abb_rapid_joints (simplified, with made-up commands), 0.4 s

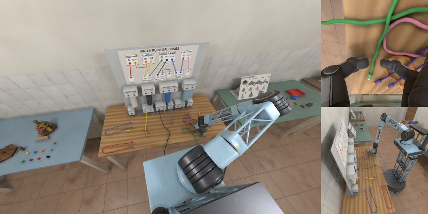R joints 75 76 32 120 -131 43 60, 424 -392 814, 9 -27 -96, 99 9 7, 25, tips 0 -25 158, 30 125 156, 0 23 160, -30 125 157. Torso joints 745. Base. Head -16 50. Camera 14 182 1892, 62 -18 -77, -28 -96 0
MoveAbsJ [74.8,75.6,31.9,119.8,-131.3,43.3,60.0], v10, fine, tool0;
g_MoveTo 24.9;
Set_thumb [0.0,-25.0,157.7];
Set_index [30.3,125.5,156.2];
Set_middle [0.0,23.2,159.9];
Set_ring [-30.3,124.7,156.8];
Set_torso [744.8];
Set_base [0.0,0.0,0.0];
Set_head [-16.0,50.0];

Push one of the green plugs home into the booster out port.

MoveAbsJ [74.8,72.4,32.7,121.5,-127.7,43.6,59.2], v80, fine, tool0;
g_MoveTo 23.9;
Set_thumb [0.0,-25.1,157.9];
Set_index [30.3,124.9,156.7];
Set_middle [0.0,22.5,159.7];
Set_ring [-30.3,125.1,156.5];
